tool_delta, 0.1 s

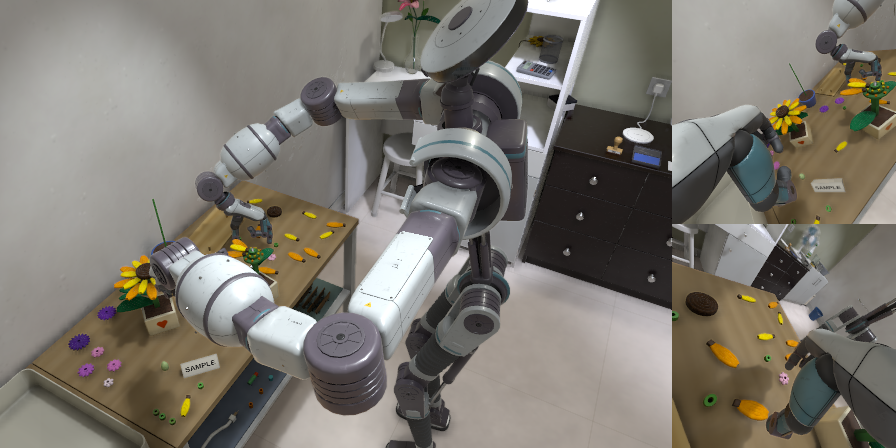R -279 1207 1352, 3 98 -19, 99 0 13, 56, tips 21 6 153, 22 110 155, 9 54 93. L -379 968 867, 0 100 0, 68 0 -74, 14, tips 24 -34 133, 26 -82 135, 9 -54 93. Base. Camera 1271, 0 64 77, 100 0 0

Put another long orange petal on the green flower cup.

R506532491502487511499t501501501i500500500m500500499 L500501500500500500500t500500500i500500500m500500500 B500500500
